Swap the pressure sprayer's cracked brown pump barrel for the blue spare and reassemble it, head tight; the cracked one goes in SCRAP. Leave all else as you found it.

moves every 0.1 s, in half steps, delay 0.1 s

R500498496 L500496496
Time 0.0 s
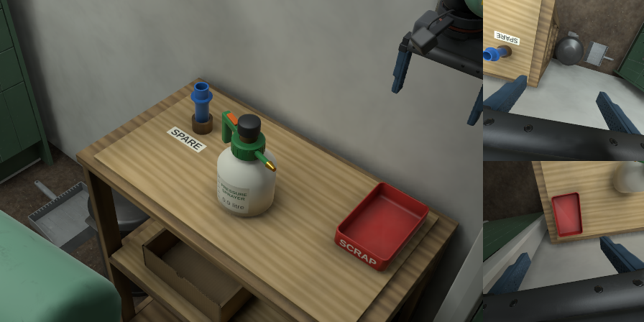C543 R579627419500600500420500560110e613592299 L432631524500600500420500560110e334609450

R489504493496506502500 L507498489500506500500
R471516490492516507500 L518500477500518500500
R451532485487526513500 L533502462500530500500
R434544479481536519500e500510526 L547504451500542500495e521492509
R426550477480542525500e502514524 L554504442500550500500e525488510
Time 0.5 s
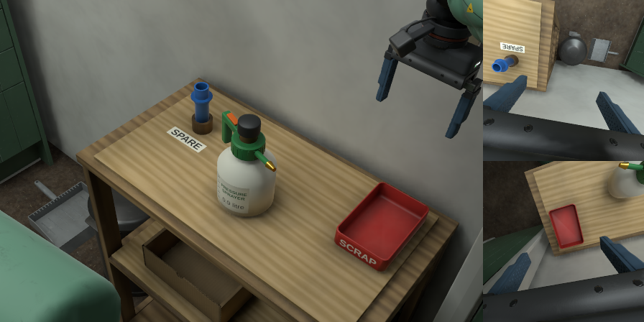C543 R569634417490599491433500574110e613592301 L439633517500600500435500576105e335608451

R418552476482544527500e507520520 L558504436500554500500e527490512
R418552478484544529500e513526513 L559506434500554500500e529492514
R418552480486544531500e517532507 L557506434500554500500e531490514
R417552482488546533500e520536501 L559508434500554500500e535490514
R419548486492546533500e522538494 L560506436500554498494e537490515
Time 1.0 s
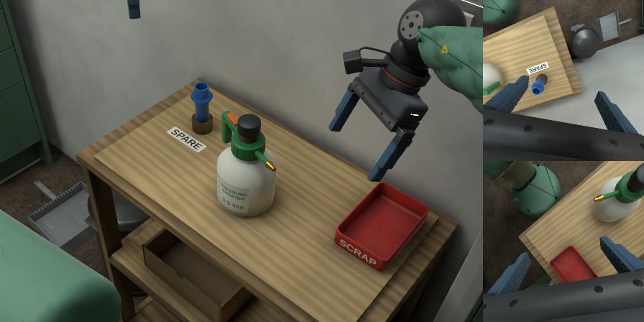C543 R546650411459590487470500595110e617598301 L455635500499600500482499598105e340606453

R427542487494546530500e523540486 L559506434500556498500e539488515
R439534490498548530500e524538474 L559506434500556500500e543488517
R452526495502550528500e522534466 L559506434500554500500e547488517
R462520499504550528500e519530461 L559506434498554500500e549488517
R468516500506550526500e517526459 L558508436498554500500e551488518
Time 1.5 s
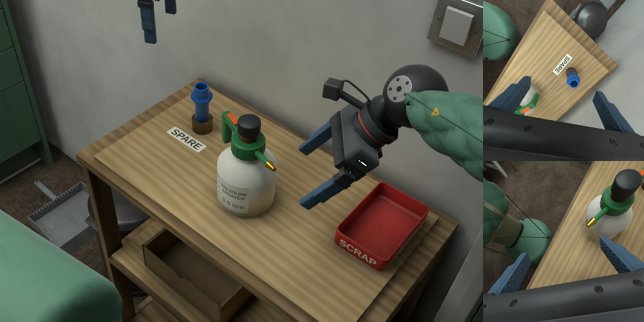C543 R530659410435575510515500599110e622606291 L472638483500600500534500594099e349602456

R472512502508552526500e513518457 L560506436500556500491e553488518
R474512504510550523500 L558506436500554500500e555488518
R478512504514550521500 L558508436500554500500e561490518
R480512505515550519500 L558508438500554498500e561490516
R480518505515552517500 L560510436498556498500e563492516
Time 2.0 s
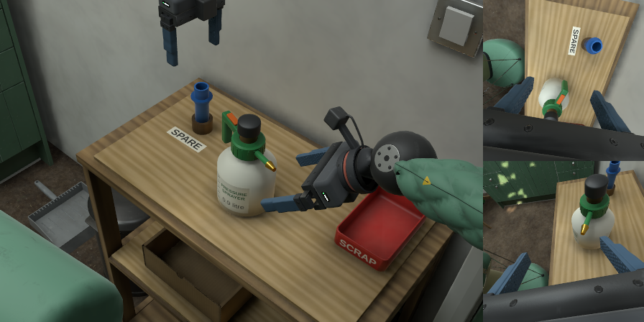C543 R523664411434558548559500581110e622604279 L488641466500600500577500564090e362599459

R480522507515550515500 L556510438500552500500e563492516
R482526507517544515500 L548514446500546500500e561498516
R485534511517540513500e420392564 L544514449500544498500e559500516
R491558521517536509500e443438600 L546522449498544500500e559504516
R498580526517534507500e483502622 L548524448500546500500e563504516
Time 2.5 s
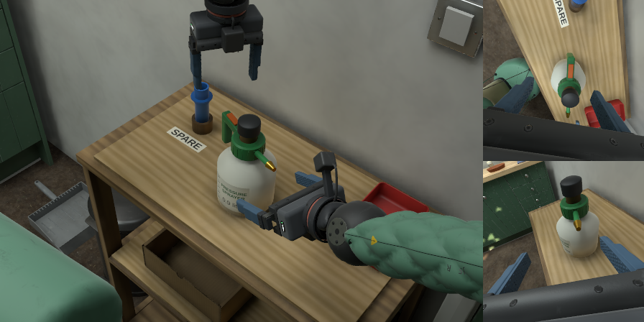C543 R519674415454541579587500550110e604576290 L502645450500600500598500522090e378597463

R502582524515528507500e522558611 L545526455500538500500e555508514
R499570518512522505500e542586589 L537520459500532500500e547508513
R499546512508516501500e544586557 L524512470500522500500e535508510
R496526506506510502500e536570534 L513506479500514498500e525506506
R496512500e523546516 L505502486500508498500
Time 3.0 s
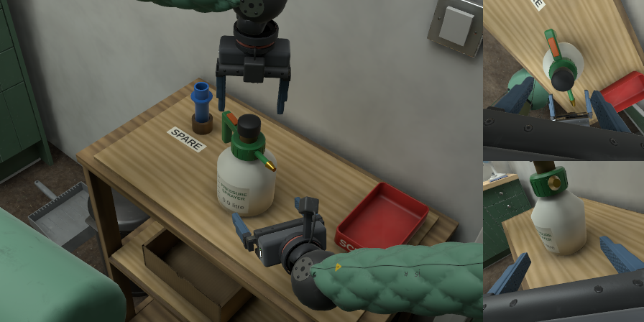C543 R519691420469531590594500533110e611593310 L512651442500600500600500495090e387597465

Re510520505
hold
hold
hold
hold
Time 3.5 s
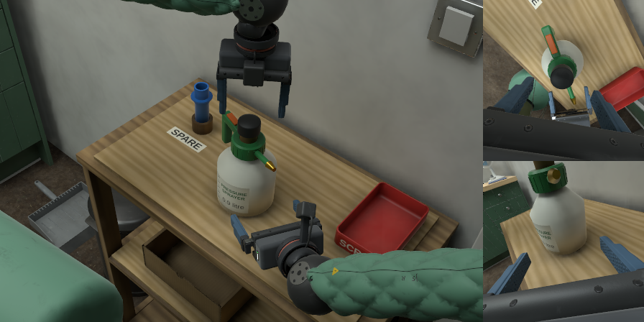C543 R519692420469531590594500533110e612594310 L512651441500600500600500494090e388597465

R498496498 L500494496
R498494496
hold
hold
R500500500e506514506 L498500500
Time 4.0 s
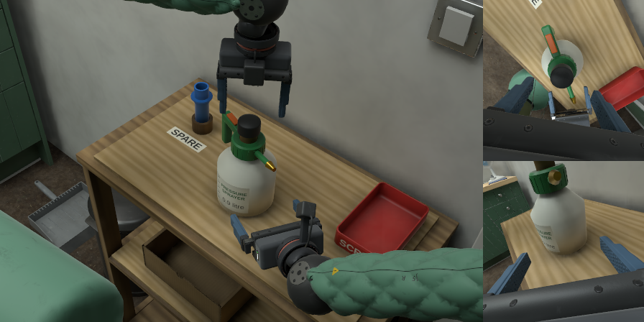C543 R519691420469531590594500533110e612594310 L512651441500600500600500494090e388597465

R495506510e513530515 L496516504
R490512523500502500500e520548527 L494536506500502500500
R488516529e522558531 L494550506
R488518531e518558533 L496558502
R488516531500502500500e507544540 L498558498
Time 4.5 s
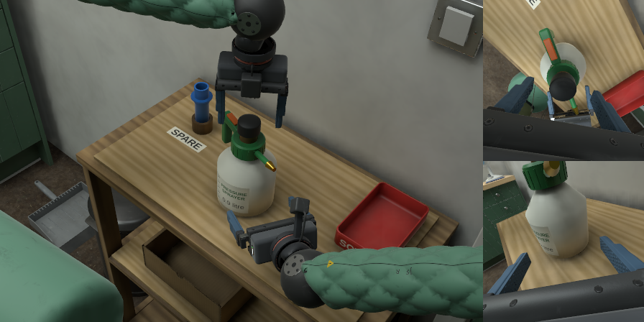C543 R517696426470531590595500532110e615604316 L511662443500600500600500493090e387602467

R488512529 L500550496
R488508525 L498538496
R491506519 L498528496500500500460
R493504517 L500512498500500500460
R493502517 L502502498500500500460
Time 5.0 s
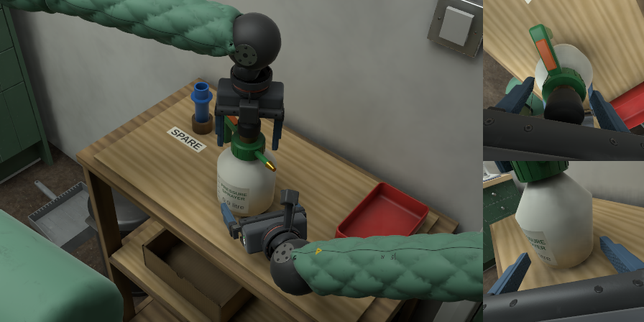C543 R514699433470531590595500531110e613607325 L510672443500600500600500493067e388606469

R493500517 L500498498500500500460
R495500518 L500498496500500500490
R495500518 L500498496500500500490
R493500517 L500498498500500500490
R493500515 L500502498
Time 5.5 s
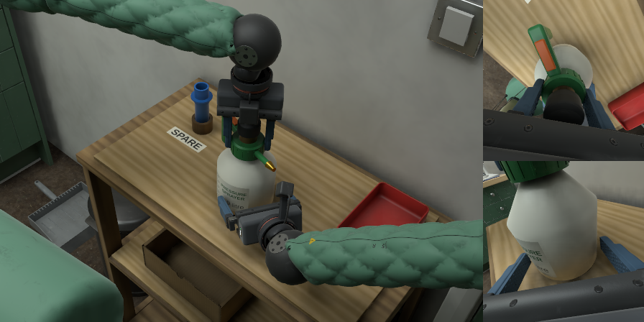C543 R512700439470531590595500531110e611608330 L511672443500600500600500493061e388606469

R495500512 L500504498
R499498508 L500508496
L500510496
L500512496
R502498498500502500460
R502498498500500500460
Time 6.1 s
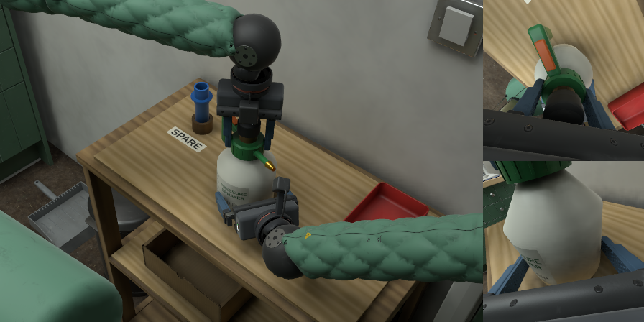C543 R511700441470531590595500531110e610608332 L511672443500600500600500493061e388607469

R500498500500500500460
R502498500500500500490
R502498500500500500490
R502498500500502500490
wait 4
R500498502 L500512496500492500500e510500501
R500498506 L500512496500480500500
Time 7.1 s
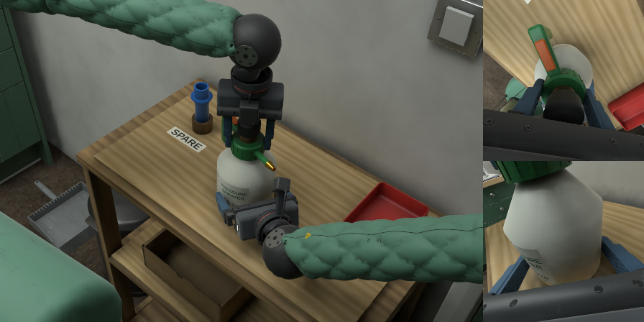C543 R511700441470531590595500532108e610609332 L511672443500600500600500494061e388606469

L500512496500462500500
L500510496500448500500
L502510496500434500500e512486493
L502510496500422500500e511478489
L500510496500408500500e511476489
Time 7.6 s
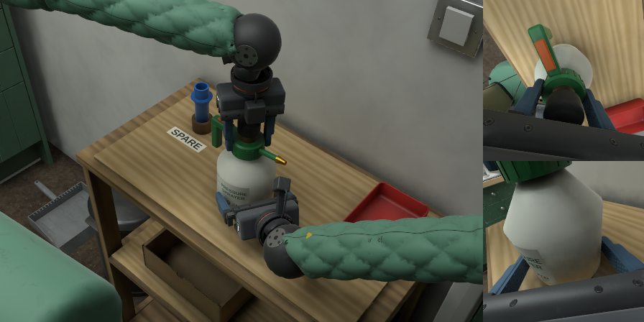C543 R511700441470531590595500532108e610609332 L511672443500600500593500536061e388601467

L500510494500396500500e509474489
L500508494500392500500e513470485
R500498502 L500508494500390500500e515468483
L500506494500390500500e515468483
R500498500 L500506494500390500500e517464481
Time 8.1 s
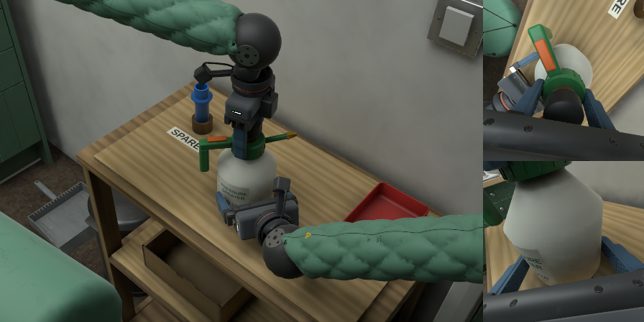C543 R511700441470531590595500531108e610609332 L511672443500600500521500598061e388591461

L500506494500392502500
R502498498 L500504494500392502500e520462476
L498504494500390500500e520456471
L498504494500390500500e522456468
R500498498500500500500 L500502494500392502500e526456468
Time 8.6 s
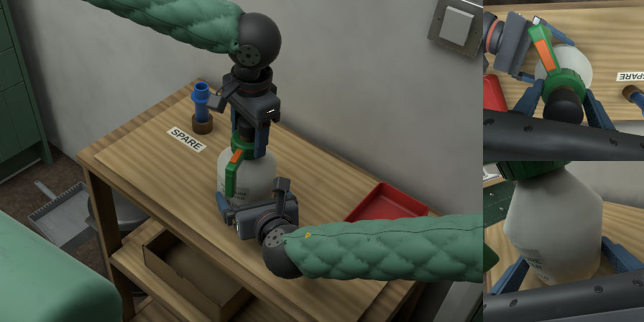C543 R511700441470531590595500531108e610609332 L511672443501600500428500569061e390579453

L500502494498390502500e528454464
L500502494498392500500
L500500494500392500500e533452460
L500500496500390500500e539446451
L500498496500388500500
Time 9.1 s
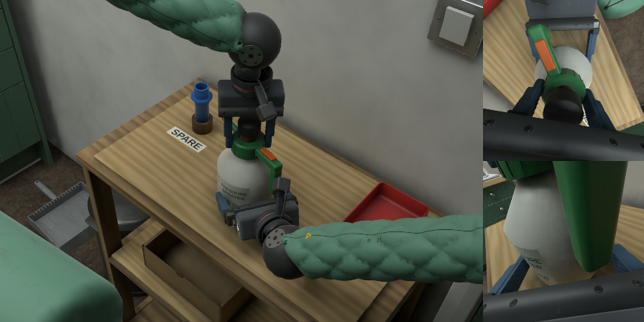C543 R511700441470531590595500531108e610609332 L511672443500600500403500474061e395564440

L500498496500388502500e546446443
L500498496500400502500
L500498496500438502500e535470463
R500498500 L498498496500478500500
hold
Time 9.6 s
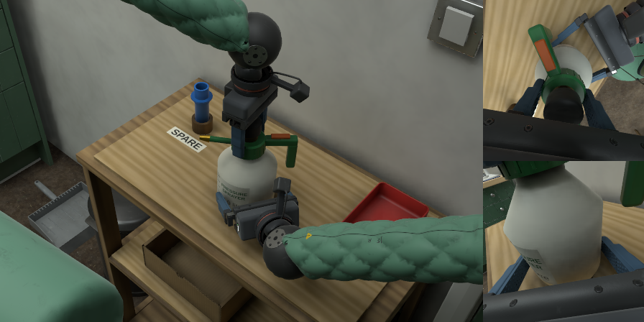C543 R511700441470531590595500531108e610609332 L511671443500600500451500413061e401553427

hold
L500498496500500502519
L500498496
hold
hold
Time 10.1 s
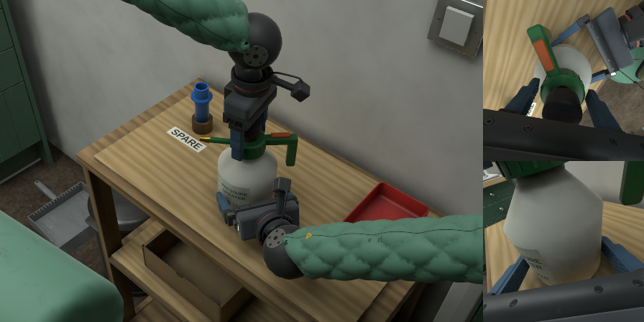C543 R511700441470531590595500531108e610608332 L511672443500600500452500413080e402553427

L498492498500502500500
L500464498500516500500e479530540
L500440498500534500500e455560573
L498454500498560500500e458576585
L498484500498582500500e481572574
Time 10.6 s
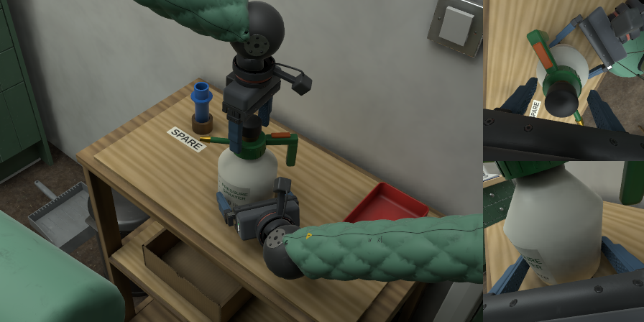C543 R512700441470531590595500531108e610608332 L511663442500600500436500423080e393562438

L500498498500596500500e492562563
L500498496500600500500
L500498496500602500500e500558550
L500500498500602500500
L500498498500604500500e503554542
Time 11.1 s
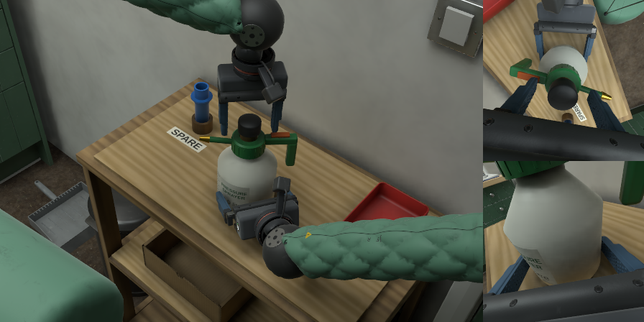C543 R511700441470531590595500531108e610608332 L511663443500600500400500506080e388577452

L500498498500604500500
L500498496500602500500e507548536
L500498496500604500500
L500498498500604500500e510546531
L500498498500602502500
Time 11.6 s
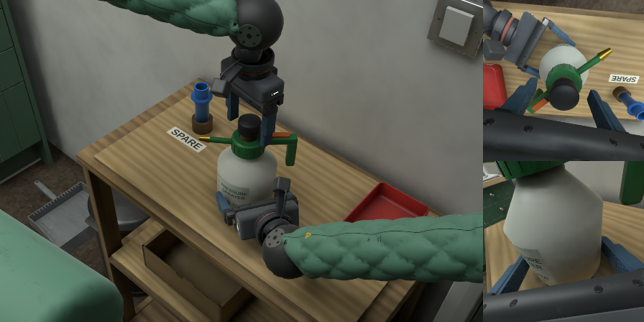C543 R511700441470531590595500531108e610608332 L511663443500600500450500587080e387590460

L502496496500602500500e512542527
L502498496500602500500
L500498496500606500500e510542523
L500498498500604500500
L500496498500602500500e512538521
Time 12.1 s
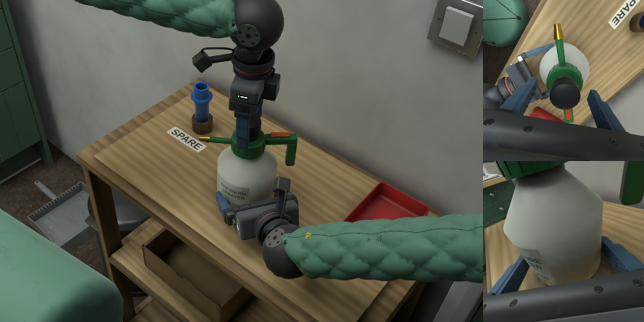C543 R511700441470531590595500531108e610609332 L511663443500600500546500589080e387600466

L500498498500602500500
L500498496500602500500e513536517
L500498496500602500500
L502496496500602500500e513534517
L502498498500604500500
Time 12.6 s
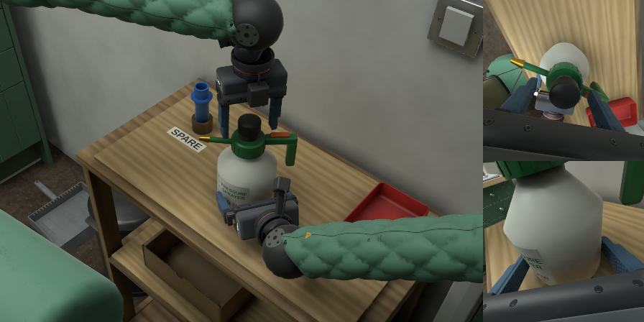C543 R511700441470531590595500531108e610609332 L511663443500600500599500511080e388609471

L500498498500602500500e513530513
L500498496500604500500
L500496496500604500500e513534513
L500500498500602500500
L500516498500582500500e511534513
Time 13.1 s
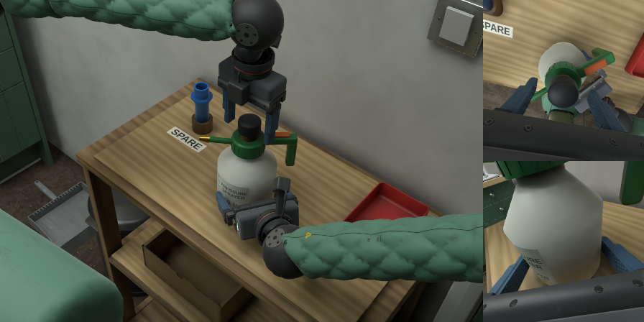C543 R511700441470531590595500531108e610609332 L511663443500600500564500423080e389617474

L500534498500554500500e509532511
L502536496500540500500e509532511
L500528496500536500500e509528509
L500516496500524500500
hold
